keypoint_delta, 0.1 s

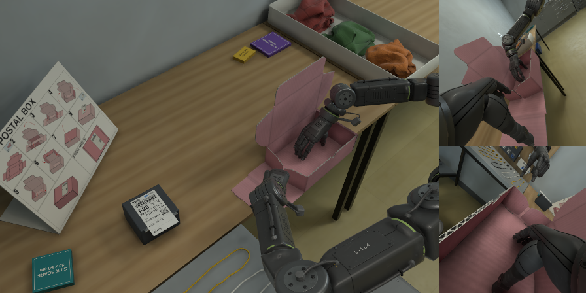R 311 1063 946, -2 100 -1, -79 -2 -61, 81, tips 13 -10 103, 18 88 105, 4 89 106, -10 90 102, -23 87 86. L 173 974 717, 8 97 25, -30 26 -92, 58, tips 14 8 104, 13 -88 104, 5 -37 62, -8 -33 57, -18 -33 51. Base. Camera 1076, 1 74 67, 100 -1 0

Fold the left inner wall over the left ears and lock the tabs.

R497507499506498502506503503t500500499i500501500m498503500r500500500l500501499 L503547481508496524493498496t499489494i500510497m500500499r500500498l500500500 B500500500
